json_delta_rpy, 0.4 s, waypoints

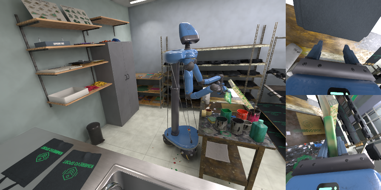R 499 -213 338, 67 60 -43, 67 -24 70, 26. L 501 455 127, 8 -3 -100, 99 10 7, 68. Base. Camera 243 -1805 909, -42 83 -36, 91 41 -9

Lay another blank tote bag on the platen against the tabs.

{"right": {"position": {"x": 0.0, "y": 0.0, "z": 0.4}, "rotation": {"roll": -0.1, "pitch": 0.0, "yaw": 0.0}, "grip": 0.00}, "left": {"position": {"x": 6.7, "y": 8.3, "z": -29.4}, "rotation": {"roll": 1.6, "pitch": 4.5, "yaw": -5.6}}, "base": {"forward": 0.1, "left": 0.0, "turn_left": 0.0}}
